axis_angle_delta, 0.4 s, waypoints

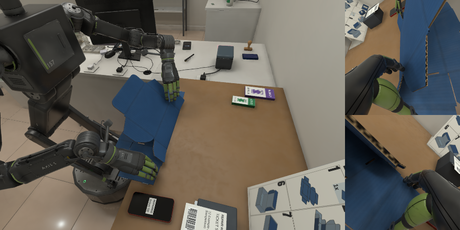R 486 -253 15, 4 6 -100, 98 17 5, 96, tips 15 -12 123, 21 106 124, 5 105 125, -12 107 122, -28 104 102. L 497 130 85, -3 3 -100, -36 93 4, 96, tips 15 12 123, 23 -94 127, 4 -106 126, -13 -107 121, -28 -104 102. Base. Camera 708 -508 609, -20 67 -72, 97 24 -6

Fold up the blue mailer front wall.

right position: -0.7 0.0 -2.1; rotation: 0.03 0.99 -0.14 2.8; gripper: 8.8; thumb: 0.1 1.6 0.3; index: 0.0 0.0 -0.1; middle: -0.1 -1.6 0.2; ring: 0.0 0.0 0.0; little: 0.0 0.0 0.0
left position: -2.2 -0.2 6.8; rotation: 0.03 0.02 1.00 15.0; thumb: 0.0 0.0 0.1; index: -0.2 -0.2 0.0; middle: 0.0 0.0 0.0; ring: 0.0 0.0 0.0; little: 0.0 0.0 0.0
base: 0.0 0.0 0.0
